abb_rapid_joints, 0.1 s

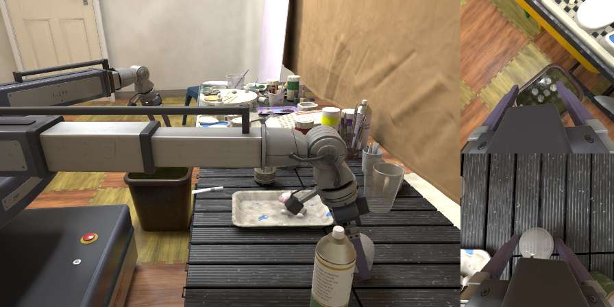R joints 7 163 163 0 -70 0, 852 -272 433, 34 -5 -94, -13 -99 0, 80. L joints 50 3 12 0 -70 0, 369 550 432, 22 26 -94, 77 -64 0, 80. Torso joints 167. Camera 591 -752 871, 4 91 -41, 100 -6 -2
T_ROB_R: MoveAbsJ [7.2,162.8,162.8,-0.1,-69.7,0.2], vmax, fine, tool0;
T_ROB_R: g_MoveTo 80.0;
T_ROB_L: MoveAbsJ [49.9,2.7,12.0,-0.2,-69.9,0.0], vmax, fine, tool0;
T_ROB_L: g_MoveTo 80.0;
Set_torso [166.9];

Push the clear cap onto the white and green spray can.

T_ROB_R: g_MoveTo 73.0;
T_ROB_L: MoveAbsJ [49.9,2.6,11.8,-0.2,-69.9,0.0], vmax, fine, tool0;
